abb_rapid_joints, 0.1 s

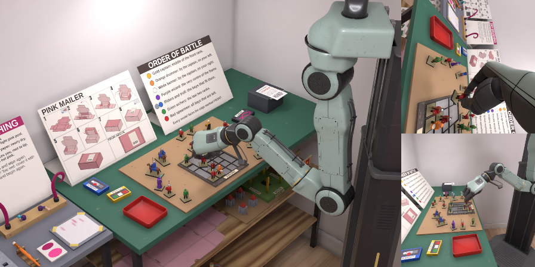R joints 28 -15 136 1 -67 -47, 449 -212 126, 15 -57 -81, 99 14 9, 1, tips 19 42 148, 22 69 150, 8 54 76, -14 52 67. Torso joints 660. Base. Camera 287 1518 1370, 8 -83 -55, -100 -9 -1
MoveAbsJ [28.1,-15.3,135.8,0.7,-66.9,-46.8], vmax, fine, tool0;
g_MoveTo 0.8;
Set_thumb [19.3,41.6,148.2];
Set_index [21.6,69.1,149.7];
Set_middle [8.4,53.8,75.8];
Set_ring [-14.2,52.2,67.0];
Set_torso [660.3];
Set_base [0.0,0.0,0.0];

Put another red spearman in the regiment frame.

MoveAbsJ [37.9,-15.1,135.5,15.3,-68.5,-63.0], vmax, fine, tool0;
g_MoveTo 0.0;
Set_thumb [20.6,50.6,145.8];
Set_index [23.3,60.8,146.9];
Set_middle [8.3,53.0,76.3];
Set_ring [-14.3,52.3,67.0];
Set_base [-0.1,0.0,0.0];
